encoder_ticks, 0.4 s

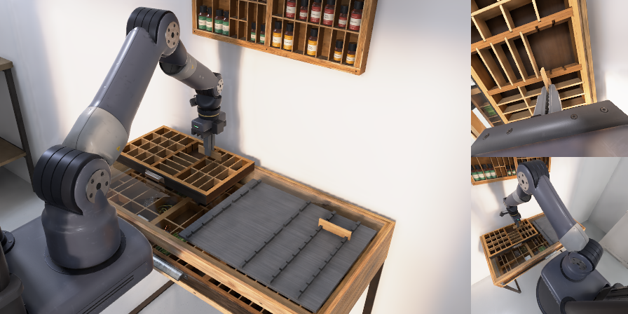R joints -12 60 64 0 56 -77, 611 121 66, 0 -1 -100, 100 -1 0, 3. Torso joints 506. Base. Camera -343 -670 780, 70 50 -51, 60 -80 3
1906,2733,2773,2043,2687,1173,3,506,0,0,2048

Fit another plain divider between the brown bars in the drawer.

1845,2777,2692,2046,2721,1232,0,506,0,0,2048
